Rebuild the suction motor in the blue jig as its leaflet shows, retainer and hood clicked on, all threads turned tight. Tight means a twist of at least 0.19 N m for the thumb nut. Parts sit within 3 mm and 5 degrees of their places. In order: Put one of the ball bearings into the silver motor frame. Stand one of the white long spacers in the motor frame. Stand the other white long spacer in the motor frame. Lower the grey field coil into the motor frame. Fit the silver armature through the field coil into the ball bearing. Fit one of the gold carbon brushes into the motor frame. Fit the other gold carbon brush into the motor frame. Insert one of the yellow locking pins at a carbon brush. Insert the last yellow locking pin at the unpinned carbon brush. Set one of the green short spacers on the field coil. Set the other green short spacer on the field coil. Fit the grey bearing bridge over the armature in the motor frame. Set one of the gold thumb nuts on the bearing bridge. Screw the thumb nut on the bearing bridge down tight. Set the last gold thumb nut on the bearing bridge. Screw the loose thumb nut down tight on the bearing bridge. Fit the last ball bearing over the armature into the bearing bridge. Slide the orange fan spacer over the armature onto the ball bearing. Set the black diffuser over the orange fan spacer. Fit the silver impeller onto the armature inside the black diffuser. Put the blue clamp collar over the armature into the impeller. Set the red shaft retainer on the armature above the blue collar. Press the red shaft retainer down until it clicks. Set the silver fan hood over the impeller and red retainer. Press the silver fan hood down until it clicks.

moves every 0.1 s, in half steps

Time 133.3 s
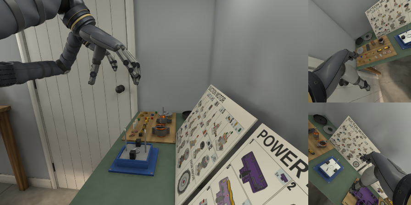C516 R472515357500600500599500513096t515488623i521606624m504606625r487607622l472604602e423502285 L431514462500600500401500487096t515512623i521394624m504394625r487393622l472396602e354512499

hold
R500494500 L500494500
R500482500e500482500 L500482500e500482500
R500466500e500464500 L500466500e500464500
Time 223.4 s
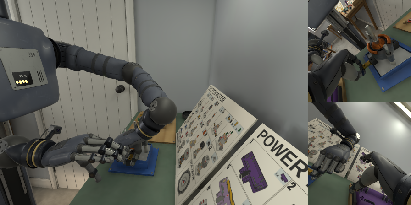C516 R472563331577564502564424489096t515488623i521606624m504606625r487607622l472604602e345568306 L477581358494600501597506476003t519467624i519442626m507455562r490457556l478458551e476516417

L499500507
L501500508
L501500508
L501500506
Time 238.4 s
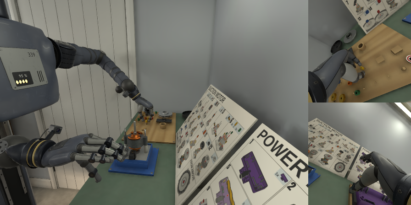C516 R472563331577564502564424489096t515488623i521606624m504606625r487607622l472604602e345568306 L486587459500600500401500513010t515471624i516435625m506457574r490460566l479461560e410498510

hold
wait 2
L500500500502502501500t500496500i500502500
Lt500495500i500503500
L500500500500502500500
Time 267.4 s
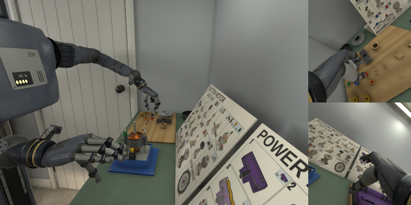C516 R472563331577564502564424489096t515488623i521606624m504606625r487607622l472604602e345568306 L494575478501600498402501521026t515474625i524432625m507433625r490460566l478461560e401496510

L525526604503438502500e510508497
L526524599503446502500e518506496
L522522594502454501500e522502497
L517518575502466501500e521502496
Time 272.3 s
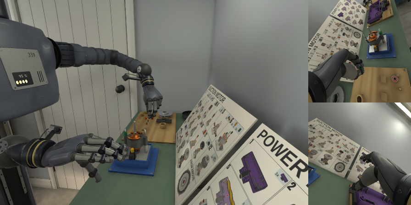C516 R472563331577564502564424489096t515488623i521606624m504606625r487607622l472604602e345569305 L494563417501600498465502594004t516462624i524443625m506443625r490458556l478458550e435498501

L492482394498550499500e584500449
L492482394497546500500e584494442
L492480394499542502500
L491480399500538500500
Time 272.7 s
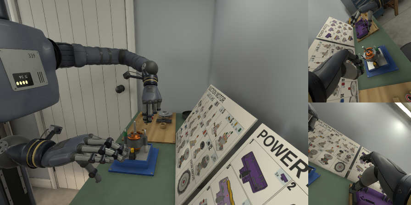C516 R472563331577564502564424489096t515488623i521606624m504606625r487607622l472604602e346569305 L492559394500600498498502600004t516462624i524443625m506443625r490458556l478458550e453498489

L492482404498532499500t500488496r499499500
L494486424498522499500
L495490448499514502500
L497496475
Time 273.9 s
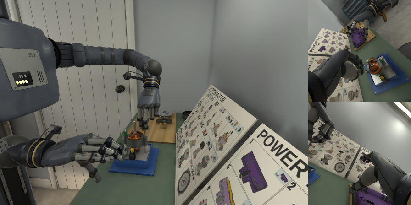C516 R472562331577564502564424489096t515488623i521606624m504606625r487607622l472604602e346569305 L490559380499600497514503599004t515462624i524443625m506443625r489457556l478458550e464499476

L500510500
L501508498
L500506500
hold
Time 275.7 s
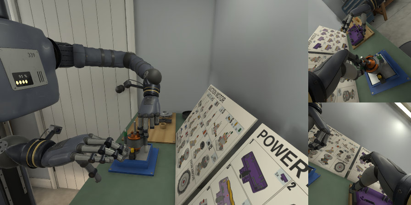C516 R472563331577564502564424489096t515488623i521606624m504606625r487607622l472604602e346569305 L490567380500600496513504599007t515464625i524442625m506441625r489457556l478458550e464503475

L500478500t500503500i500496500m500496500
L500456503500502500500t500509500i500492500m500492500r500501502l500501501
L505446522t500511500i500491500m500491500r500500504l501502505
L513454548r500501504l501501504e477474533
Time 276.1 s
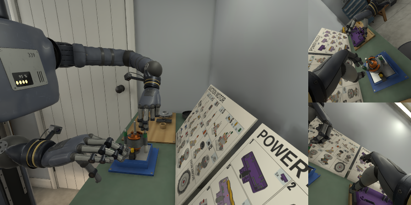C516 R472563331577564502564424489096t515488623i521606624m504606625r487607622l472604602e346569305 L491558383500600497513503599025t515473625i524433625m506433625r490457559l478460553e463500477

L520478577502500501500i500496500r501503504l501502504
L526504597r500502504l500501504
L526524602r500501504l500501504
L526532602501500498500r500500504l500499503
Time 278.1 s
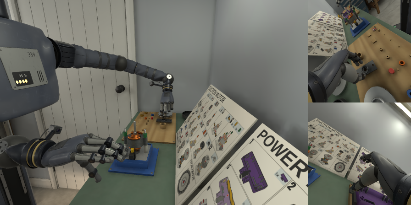C516 R472563331577564502564424489096t515488623i521606624m504606625r487607622l472604602e345568306 L513581466500600500514500599030t515476624i524431625m506431625r490460566l479461560e446507493

Lt500504500i500496500m501496500
L500502500500498500500t500511500i500489500m501489500
L500514500
L500524497m500493500
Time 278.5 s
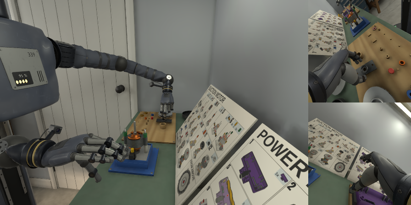C516 R472563331577564502564424489096t515488623i521606624m504606625r487607622l472604602e345568306 L513583466500600500513500599049t515485625i524421625m507421625r490460566l479461560e446508493

L500528497
L500526497
L498526499
L500522500
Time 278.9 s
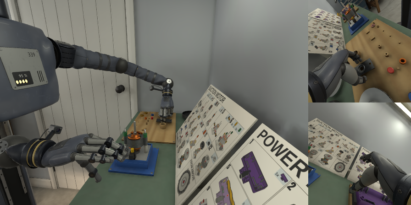C516 R472563331577564502564424489096t515488623i521606624m504606625r487607622l472604602e345568306 L513589466500600500513500599052t515487624i524420625m506420625r490460566l479461560e447511492

L500512500
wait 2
L500500500
Lt500495500i500504500m500504500
Lt500488500i500512500m500512500
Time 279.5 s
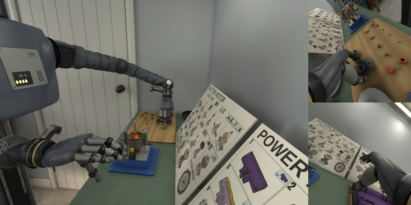C516 R472563331577564502564424489096t515488623i521606624m504606625r487607622l472604602e345568306 L513590466500600500513500599051t515486624i524421625m506420625r490460566l479461560e448512491

Lt501495500i500502500m500502500
L500500500499502502500t500498500i500502500m500502500
Lt500498499i500502499m500502499
L500500497500502500500t501491498i499507499m500507499r500500498l500499498
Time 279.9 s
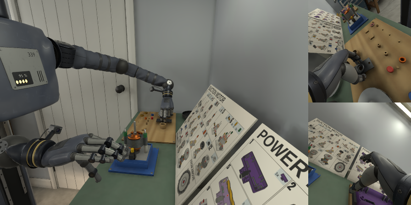C516 R472563331577564502564424489096t515488623i521606624m504606625r487607622l472604602e345568306 L513590466499600500513500599039t515480624i524426625m507426625r490460566l479461560e448512491

Lt501484497i499509499m500509498r500500497l501500497
L500498500t501483497i499508499l501500497
L500498500500502500500i499508499m499508498r500500497l501500497
Lt501483496i499509498r500500497
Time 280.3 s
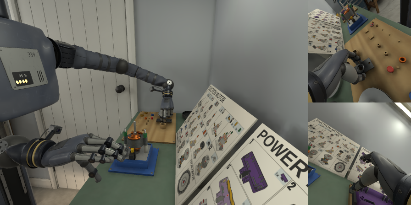C516 R472563331577564502564424489096t515488623i521606624m504606625r487607622l472604602e345568306 L513590466500600500514500599035t515478624i524428625m507428625r490460563l479461556e448512491

L500496500l500500498
L497480495500498500500r500500497l500500498
L492464484500496500500
L483452456500496500500r500499497l500499498
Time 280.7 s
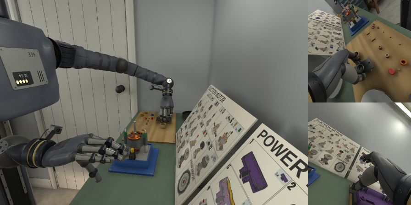C516 R472563331577564502564424489096t515488623i521606624m504606625r487607622l472604602e345568306 L512586464500600500514500599035t515478624i523428625m506428625r490460559l479461554e447510492

L473446431e473468525
L467446413e480472519
L465450406r500499498l500499499e487476513
L464452403
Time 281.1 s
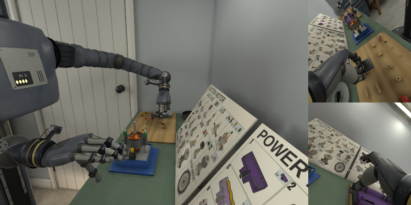C516 R472563331577564502564424489096t515488623i521606624m504606625r487607622l472604602e345568306 L506575447500600500513500599035t515478624i523428625m506428625r490459557l479460552e442504496

L466452404
L464452403r499499499l500499499
L464452403
L464452403e520482488
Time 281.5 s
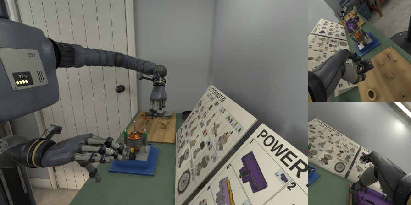C516 R472563331577564502564424489096t515488623i521606624m504606625r487607622l472604602e345569306 L498565427500600500513500599035t515478624i523428625m506428625r490458556l478458551e443502496

L463454405
L463454405
L463454405
L464452403
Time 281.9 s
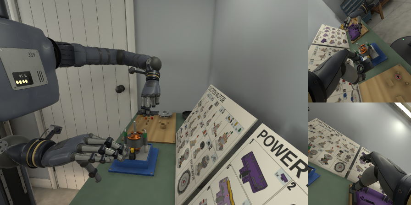C516 R472563331577564502564424489096t515488623i521606624m504606625r487607622l472604602e345569306 L490555407500600500513500599035t515478624i523428625m506428625r490458556l478458551e449498492

L464454403e545478462
L464464403e547474453
L465480406e548478449
L473504431
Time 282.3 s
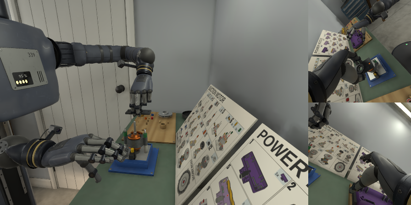C516 R472563331577564502564424489096t515488623i521606624m504606625r487607622l472604602e345569306 L483548386500600500513500599035t515478624i523428625m506428625r490458556l478458551e459494482

L485522460
L493522487
hold
hold
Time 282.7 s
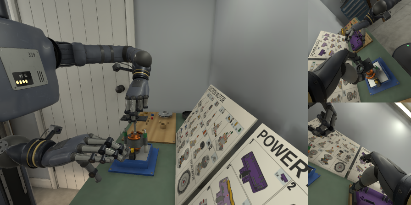C516 R472563331577564502564424489096t515488623i521606624m504606625r487607622l472604602e345569306 L481551381499600500513500599035t515478624i523428625m506428625r490458556l478458551e462495479

hold
L501518498500502500500
L501536498
L500542500500502500500
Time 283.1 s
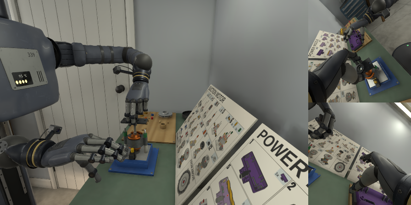C516 R472563331577564502564424489096t515488623i521606624m504606625r487607622l472604602e345569306 L481555381499600500514500599035t515478624i523428625m506428625r490458556l478458551e462497479

L500536500498502499500
L500524500
L498516499t500484496r500499500
L500510500
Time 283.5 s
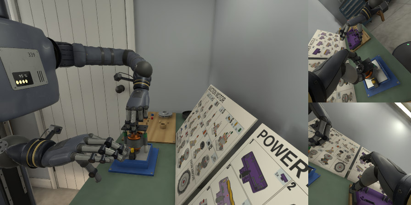C516 R472563331577564502564424489096t515488623i521606624m504606625r487607622l472604602e345569306 L481561381500600499514501599035t515478624i523428625m506428625r490458556l478458551e462500478

L500510500
hold
hold
hold
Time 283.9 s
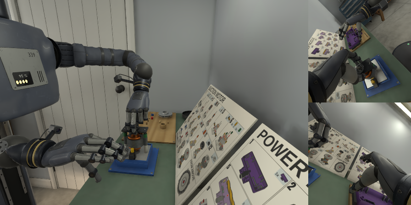C516 R472563331577564502564424489096t515488623i521606624m504606625r487607622l472604602e345569306 L481562381500600499514501599035t514478624i523428625m506428625r490457556l478458551e462500478

L500508500
L500514500
L500516500
L500510500
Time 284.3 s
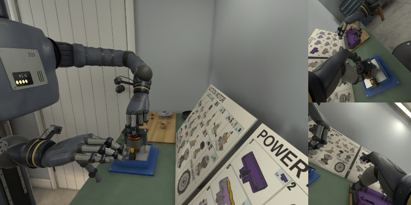C516 R472563331577564502564424489096t515488623i521606624m504606625r487607622l472604602e345569306 L481564381500600499514501599035t514478624i523429625m506428625r490457556l478458551e462501478

hold
hold
L500506500
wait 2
L500502500502498501500t502483497
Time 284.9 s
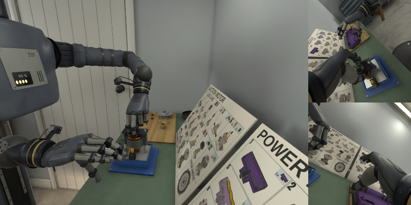C516 R472563331577564502564424489096t515488623i521606624m504606625r487607622l472604602e345569306 L481564380500600499514501599035t514479624i523429625m506428625r490457556l478458551e462502478

L498500499
L498502499500498500500
L497502500500498500500
L499504502
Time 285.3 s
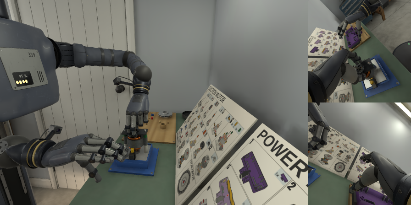C516 R472563331577564502564424489096t515488623i521606624m504606625r487607622l472604602e345569306 L480565380500600500513500599035t514479624i523429625m506428625r490457556l478458551e462501478

L500504500
L500504500
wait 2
L500502500t501491499i500504500m500504499
L500502500500498500500t501500500i500501500m500501500
Lt500502500i500499500m500498500
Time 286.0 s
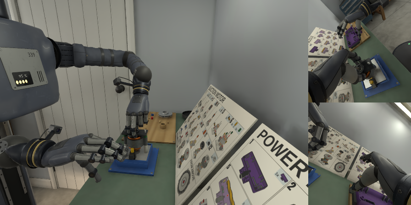C516 R472563331577564502564424489096t515488623i521606624m504606625r487607622l472604602e345569306 L480565380500600500512500599036t514479625i524428625m506428625r490457556l478458551e462502478

L500498500t500503500i500497500m500497500e501494498
L500480500t500503500i500496500m500496500e499484504
L500456500t500504500i500495500m500496500r500501502l500501501e498474506
L500432503t501503500i500497500r500503503l501503503
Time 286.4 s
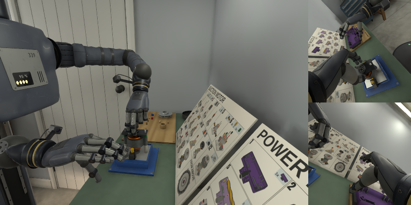C516 R472563331577564502564424489096t515488623i521606624m504606625r487607622l472604602e345569306 L480561381500600500512500599044t514483625i524424625m506424625r490457556l478458551e462499478

L500424510500498500500t501501500r500501505l500501504
L499442537500492500500r500501504l500501503
L497468569500486500500l500499504
L497498594500480500500r500500502l501501504
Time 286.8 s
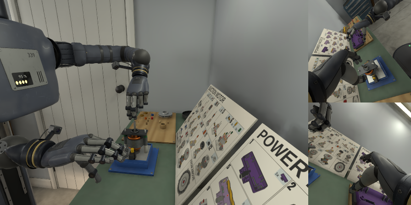C516 R472563331577564502564424489096t515488623i521606624m504606625r487607622l472604602e345569306 L480549388500600500506500600046t515484625i524423625m506422625r490459561l478460555e456494486

L497518604500476500500r500500502l501501504e415504573
L497530604500474500500r500500502
L496532602500472500500r500500502
L495536600502468501500r500500502
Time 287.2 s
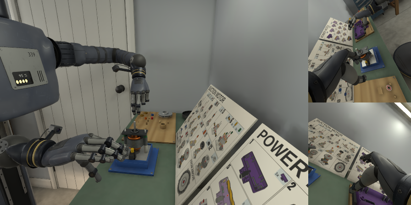C516 R472563331577564502564424489096t515488623i521606624m504606625r487607622l472604602e345568306 L480554410500600499487501599046t515484625i524423625m506422625r490459564l479461559e436496501

L496536602502466501500r500500502
L496534602500466500500
L498534603500466500500
L498534603502464501500
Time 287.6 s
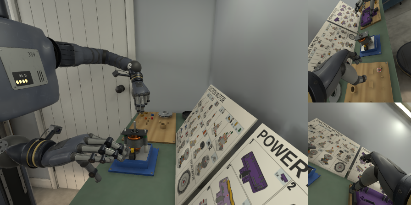C516 R472563331577564502564424489096t515488623i521606624m504606625r487607622l472604602e345568306 L479561432500600499462501593046t515484625i524423625m506422625r490459566l479461559e416497508

L496534602502464501500
L496534602501466498500
L496534602501466498500e434498506
L496534602502466501500e442502503
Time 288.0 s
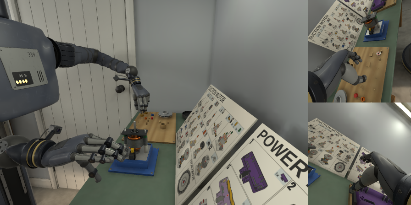C516 R472563331577564502564424489096t515488623i521606624m504606625r487607622l472604602e345569306 L478569454501600500440501580046t515484625i524423625m506422625r490459566l479461559e399496511

Re501500498 L498536603502468501500e452502500
L498534603501470498500
L498534600501474498500
L496534599500476500500
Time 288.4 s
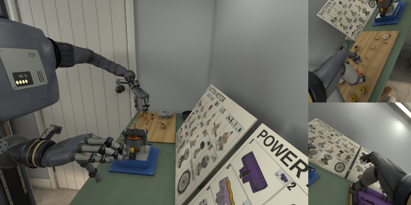C516 R472562331577564502564424489096t515488623i521606624m504606625r487607622l472604602e346569305 L477576476500600500424500565046t515484625i524423625m506422625r490459566l479461559e391496510

L498530593500480500500
L499524573502486501500
L499516550502492501500
L500508526500496500500
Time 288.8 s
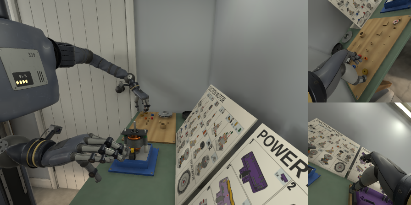C516 R472563331577564502564424489096t515488623i521606624m504606625r487607622l472604602e345569305 L477582492500600500417500556046t515484625i524423625m506422625r490459566l479461559e389496510

hold
L500500500
hold
L498504499t500495500i500504500m500504500
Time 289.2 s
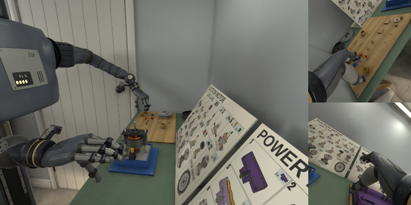C516 R472563331577564502564424489096t515488623i521606624m504606625r487607622l472604602e345569305 L477582493500600500417500555046t515484625i524423625m506422625r490459566l479461559e389496510

L500514497i500505500m500505500
L502526497502498501500t500495500m500505500
L502532497t500495499m500502499
L501530498t500498500i500501500m500501500
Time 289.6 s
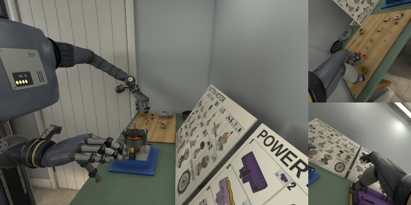C516 R472563331577564502564424489096t515488623i521606624m504606625r487607622l472604602e345569305 L477587492499600500416499554036t515479624i524428625m506428625r490459566l479461559e392497510

L500526500t500495499i500503499m500503499
L500522500t500501500i500501500m500500501
L500514500
Li500498501
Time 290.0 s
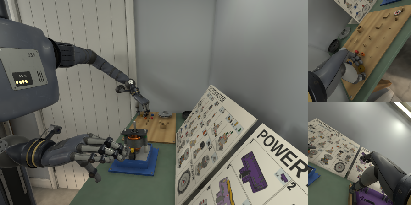C516 R471562331577564502564424489096t515488623i521606624m504606625r487607622l472604602e345569305 L478591492500600500416500554031t515476624i523430625m506429625r490459566l479461559e394497511

hold
Lt500502501
Lt500498501i500502501m501503501
L499504502t500490500i500509500m500510500
L499504502500498500500t500494499i500503499m500504499
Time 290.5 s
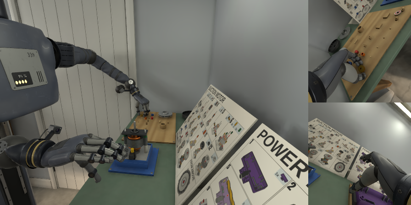C516 R471563331577564502564424489096t515488623i521606624m504606625r487607622l472604602e345569306 L478590492500600500416500554027t515475625i524432626m506432626r490459566l479461559e394497511

L497504500t501486497i499508498m500507498r500500497l501500498
Lt501483495i499508498m500507497
L501502498500498500500r500500497l501500497
L501498498r500500497l501500497
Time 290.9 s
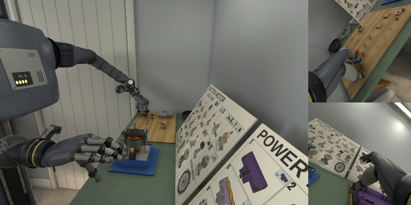C516 R471562331577564502564424489096t515488623i521606624m504606625r487607622l472604602e345569305 L477591492500600500415500553017t515469624i523437625m506437624r490459563l479461557e394497511

L501480496500500500500t502485496i499507498m500507498
L500460490500502500500r500500497l500500498e477500497
L504444462r500500497l500500498
L506440434
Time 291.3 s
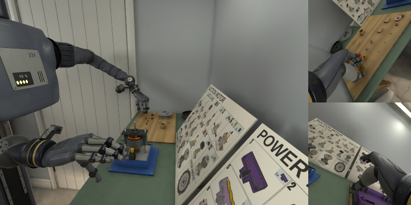C516 R472563331577564502564424489096t515488623i521606624m504606625r487607622l472604602e346569305 L478583489500600500416500553017t515469624i524437625m507437625r490460560l479461554e390497510

L509452411500498500500m499507497r500499497l500499498
L512464400500496500500
L513474396499496502500
L512478397499496502500i499508498r500499499l500499499
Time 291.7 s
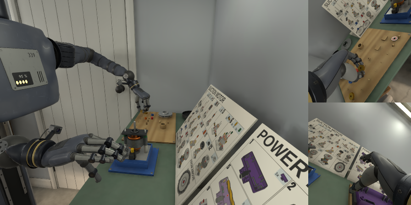C516 R472563331577564502564424489096t515488623i521606624m504606625r487607622l472604602e346569305 L480575469500600501415499552017t515469624i524437625m506437625r490459557l479460552e394494511

L511480396500494500500
L512478395500494500500
L515478394498494499500r499499499l500499499
L513480396498494499500
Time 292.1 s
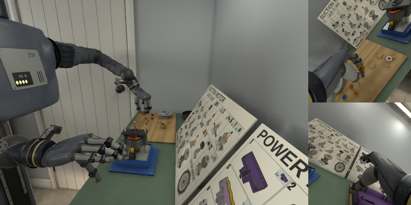C516 R472562331577564502564424489096t515488623i521606624m504606625r487607622l472604602e346569305 L483571447500600501413500549017t515469624i524437625m506437625r490458556l478459551e406497510

L513480396500494500500
L512478395500494500500e603510477
L512480395e607508465
L513478396500496500500e610502457
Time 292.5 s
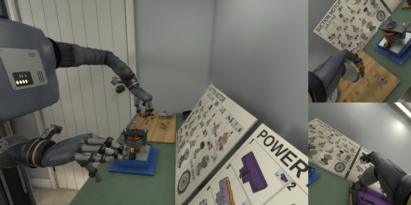C516 R472562331577564502564424489096t515488623i521606624m504606625r487607622l472604602e345569306 L485566424500600501411500546017t515469624i524437625m506437625r490457556l478458551e427499505

L511480396499494502500e609508446
L511478396e606506436
L511480396500496500500
L513480396500496500500
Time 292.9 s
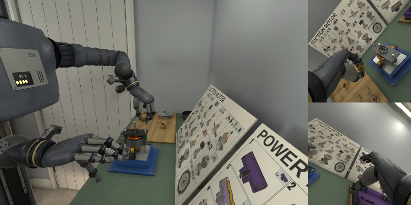C516 R472563331577564502564424489096t515488623i521606624m504606625r487607622l472604602e345569306 L488562402500600501410499543017t515469624i524437625m506437625r490457556l478458551e450501491

L512480397500496500500
L509482405
L507484424498498499500e554494428
L505490448
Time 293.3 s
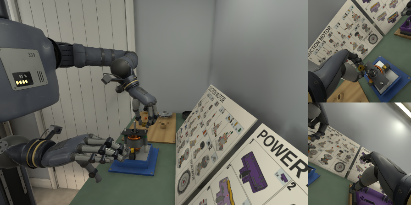C516 R472563331577564502564424489096t515488623i521606624m504606625r487607622l472604602e345569306 L490558382499600501409499541017t515469624i524437625m506437625r490457556l478458551e466501474

L503494477
L499498494
hold
L500500500500500500500
